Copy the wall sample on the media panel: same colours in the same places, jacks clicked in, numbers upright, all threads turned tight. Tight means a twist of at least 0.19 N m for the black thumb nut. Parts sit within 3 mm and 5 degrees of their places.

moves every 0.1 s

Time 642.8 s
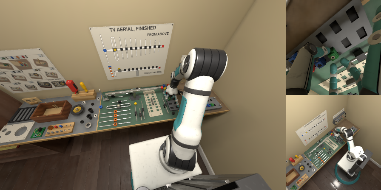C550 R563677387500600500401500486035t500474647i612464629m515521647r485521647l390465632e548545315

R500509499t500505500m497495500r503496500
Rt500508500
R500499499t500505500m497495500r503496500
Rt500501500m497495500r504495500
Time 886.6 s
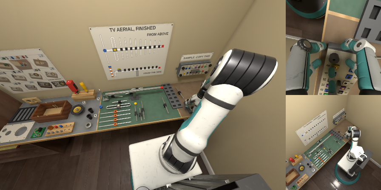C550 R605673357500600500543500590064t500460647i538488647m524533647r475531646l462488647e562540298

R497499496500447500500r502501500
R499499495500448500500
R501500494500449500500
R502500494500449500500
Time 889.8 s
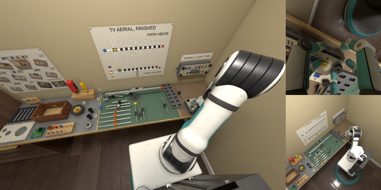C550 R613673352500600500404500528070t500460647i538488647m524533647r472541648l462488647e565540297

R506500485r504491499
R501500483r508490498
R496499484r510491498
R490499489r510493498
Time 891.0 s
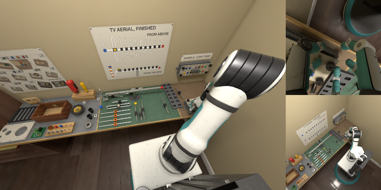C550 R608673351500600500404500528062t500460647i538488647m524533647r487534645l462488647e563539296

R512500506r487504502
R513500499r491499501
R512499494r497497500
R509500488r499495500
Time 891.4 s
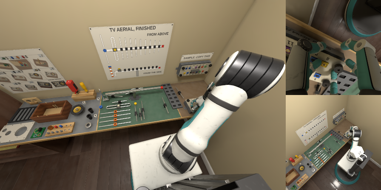C550 R614673352500600500404500528071t500460647i538488647m524533647r471542648l462488647e565540297

R505500485r502492499
R501499483r506490499
R496499484r510490498
R490500489r511492498
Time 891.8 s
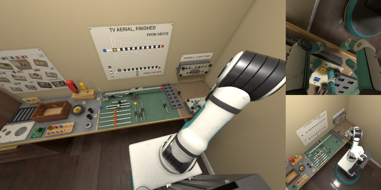C550 R615673347500600501404500529067t500460647i538488647m524533647r467531647l462488647e564539294

R485501494r510496498
R483500501r508501500
R484501507r505506501
R488501512r502510503
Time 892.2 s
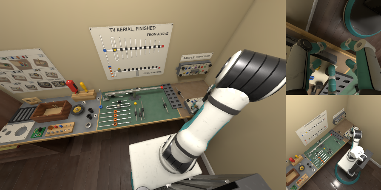C550 R610673346500600501404500529057t500460647i538488647m524533647r480521643l462488647e562538293

R492501513r498515504
R498501514r493516505
R503501514r490516505
R502501511r488512504
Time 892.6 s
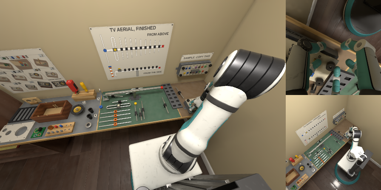C550 R609673352500600500404500528064t500460647i538488647m524533647r486537646l463488646e563539296

R499499509r490506502
R497499504r493497501
Rr498492499
Rr500492499
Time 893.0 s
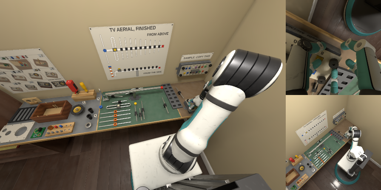C550 R608673354500600500404500528068t500460647i538488647m524533647r475540648l462488647e562539297

hold
R501500500
R507500502
R514500503
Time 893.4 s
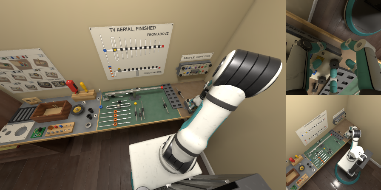C550 R609673354500600500404500528065t500460647i538488647m524533647r476533647l462488646e563540297

R518500498
R517500491
R513500484
R508500480l499496501
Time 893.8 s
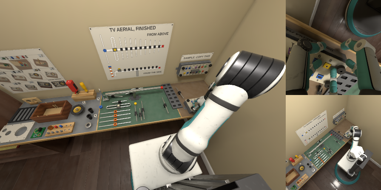C550 R616673351500600500404500528065t500460647i538488647m524533647r476533647l462489646e566540297

R500500480r501499500
R491499484
R486499491
R483500498r503503500
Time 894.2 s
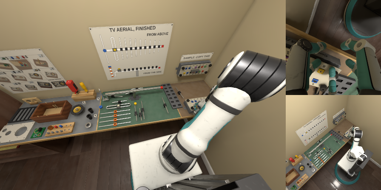C550 R615673345500600501404500529063t500460647i538488647m524533647r475529646l462487647e564538293

R483500504
R484501508r500509502
R488501512r496511503
R493501514r493511503
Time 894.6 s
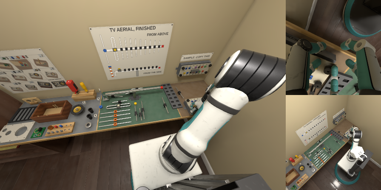C550 R609673348500600500404500528059t500460647i538488647m524533647r485529645l462487647e562538294

R500501515r491510503
R505500513r493507502
R509499509r495502501l499500500
R512499505r496499500l496500501
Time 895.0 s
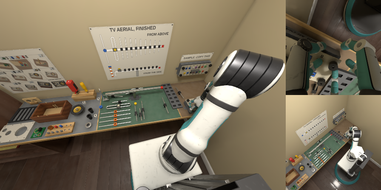C550 R610673353500600500404500528069t500460647i538488647m524533647r476540648l465488646e563539297

R512500499r498496499l496500501
R511500494r498494499l496499501
R509500489r501492499
R506500485r504492499l500499500
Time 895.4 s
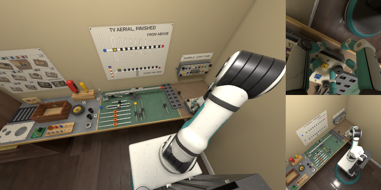C550 R615673351500600500404500528070t500460647i538488647m524533647r469538648l461488647e565540296

R501500483r507492498l501500500
R496499485r509492498
R490499490r509495498
R486500495r507499499
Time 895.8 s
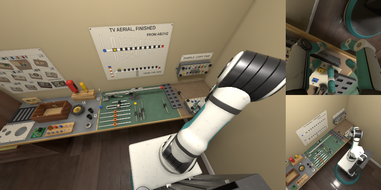C550 R614673346500600501404500529063t500460647i538488647m524533647r472527646l462488647e564539293

R484500501r505503500
R484501507r503507502
R488501511r501511503
R493501513r498515505
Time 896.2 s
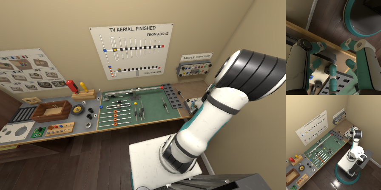C550 R609673348500600500404500529055t500460647i538488647m524533647r485521642l462488647e562538294

R498501514r493517506
R502502514t500503500i498500500m499498500r492507506l502501500
R500501514t500506500i495501500m497495500r490500506l506502500
R497500513t500509500i492502500m495493500r489496506l509503500
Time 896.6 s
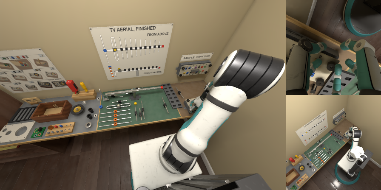C550 R608673352499600500404499528051t500463647i537488647m523531647r498525641l465488647e563539297

R496501512t500511500i490503500m493491500r489494506l510504500
R496502511t500511500i489504500m493491500r489494506l511504500
R496503510t500512500i488504500m493490500r486498507l511504500
R497503510t500507500i488504500m493490500r486498508l511504500
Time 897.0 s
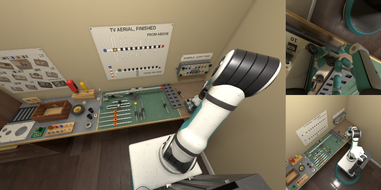C550 R607673355500600500404500528030t500474647i527491647m516523647r504515639l475492647e562539298

R498502509t500506499i495502499m496495499r485499508l503501499
R498502508t500504500i495502500m495494499r484501509l500501499
R499502507t500503498i497501498m495495496r483502507l506505497
Rt500507496i491503495m491489493r486499505l513508494
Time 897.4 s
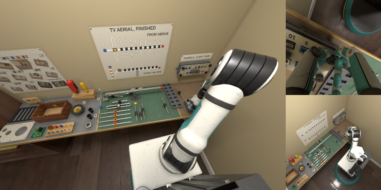C550 R605673357500600500404500528019t500482647i518494647m514518648r508509637l478489647e562540299

Rt500511493i485505490m487484488r489494501l520510489
R501501505501504500500t500513493i483505489m485481486r491491500l523512487
R501500505501522500500i487504492l521512487
R501500505500542499500
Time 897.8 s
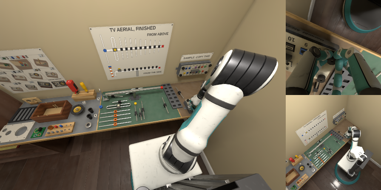C550 R605674357500600500409500541017t500485645i512495643m514515647r511508635l482491646e562540299

R500500504500552499500i487505492
R500500504500554500500i487506492r487493503l521504489
R500500504501554500500t500510494m484485487r488498505l523499488
R500501503501554500500m483491490r493499504l522495489
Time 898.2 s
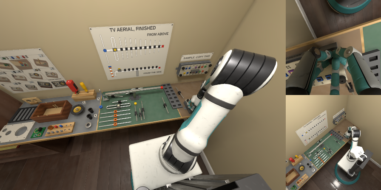C550 R605674357500600500464500593009t500486645i511491643m515509645r506500633l482499645e562540299

R500501503501554500500i487510491m480494490r495501504l522492489
R501501503500555500500i488511491m479495490r496502504l522490489
R501501503500555500500t500509495i489512491m477497490r497502503l523489489
R502501504501555499500m475498490r499503504l519494490
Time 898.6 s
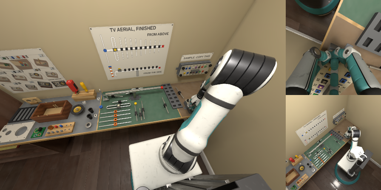C550 R605674357500600499541501591006t500487644i509491642m516506644r503500633l489489644e562540299

R504501504501555499500t500510495i491510494m474498490r501502503l513512491
R505500503501554499500i490509493m483493491r498500504
R506501502501554499500
R507501502501555499500t500507496i491509493m484495492r496500504l511510492
